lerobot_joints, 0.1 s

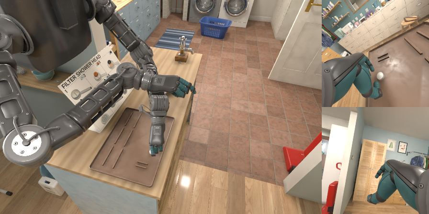R joints 54 34 -75 118 -14 -70 103, 573 0 326, 61 39 -69, 78 -20 58, 38, tips 15 10 124, 15 83 125, 6 44 74, -10 40 66. L joints 36 13 -65 78 50 -49 -20, 477 -86 23, 0 -2 -100, -34 94 -2, 20, tips 17 -22 106, 17 -72 107, 6 -43 74, -10 -40 66. Torso joints 589. Base. Camera 696 -547 784, -27 67 -69, 93 38 0
{"right_j1.pos": 54.1, "right_j2.pos": 34.0, "right_j3.pos": -75.3, "right_j4.pos": 118.3, "right_j5.pos": -13.9, "right_j6.pos": -69.8, "right_j7.pos": 103.3, "right_grip.pos": 40, "right_thumb_x.pos": 15.0, "right_thumb_y.pos": 10.3, "right_thumb_z.pos": 124.4, "right_index_x.pos": 15.3, "right_index_y.pos": 82.9, "right_index_z.pos": 125.0, "right_middle_x.pos": 6.4, "right_middle_y.pos": 43.6, "right_middle_z.pos": 74.1, "right_ring_x.pos": -10.2, "right_ring_y.pos": 40.2, "right_ring_z.pos": 65.9, "left_j1.pos": 36.3, "left_j2.pos": 13.3, "left_j3.pos": -65.4, "left_j4.pos": 78.1, "left_j5.pos": 50.5, "left_j6.pos": -48.8, "left_j7.pos": -20.1, "left_grip.pos": 21, "left_thumb_x.pos": 16.6, "left_thumb_y.pos": -22.2, "left_thumb_z.pos": 106.2, "left_index_x.pos": 16.7, "left_index_y.pos": -71.9, "left_index_z.pos": 107.4, "left_middle_x.pos": 5.8, "left_middle_y.pos": -43.3, "left_middle_z.pos": 73.9, "left_ring_x.pos": -9.8, "left_ring_y.pos": -40.2, "left_ring_z.pos": 65.9, "t1.pos": 589.3, "forward.pos": 0.0, "left.pos": 0.0, "turn_left.pos": 0.0}

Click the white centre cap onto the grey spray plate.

{"right_j1.pos": 54.1, "right_j2.pos": 34.0, "right_j3.pos": -75.3, "right_j4.pos": 118.3, "right_j5.pos": -13.9, "right_j6.pos": -69.8, "right_j7.pos": 103.3, "right_grip.pos": 40, "right_thumb_x.pos": 15.0, "right_thumb_y.pos": 10.0, "right_thumb_z.pos": 124.5, "right_index_x.pos": 15.4, "right_index_y.pos": 83.8, "right_index_z.pos": 124.9, "right_middle_x.pos": 6.4, "right_middle_y.pos": 44.1, "right_middle_z.pos": 73.6, "right_ring_x.pos": -10.2, "right_ring_y.pos": 40.3, "right_ring_z.pos": 66.2, "left_j1.pos": 36.2, "left_j2.pos": 13.0, "left_j3.pos": -65.6, "left_j4.pos": 77.9, "left_j5.pos": 50.1, "left_j6.pos": -48.6, "left_j7.pos": -19.9, "left_grip.pos": 22, "left_thumb_x.pos": 16.4, "left_thumb_y.pos": -21.6, "left_thumb_z.pos": 106.4, "left_index_x.pos": 16.5, "left_index_y.pos": -72.0, "left_index_z.pos": 107.5, "left_middle_x.pos": 5.8, "left_middle_y.pos": -43.3, "left_middle_z.pos": 74.0, "left_ring_x.pos": -9.8, "left_ring_y.pos": -40.2, "left_ring_z.pos": 65.9, "t1.pos": 589.3, "forward.pos": 0.0, "left.pos": 0.1, "turn_left.pos": 0.0}
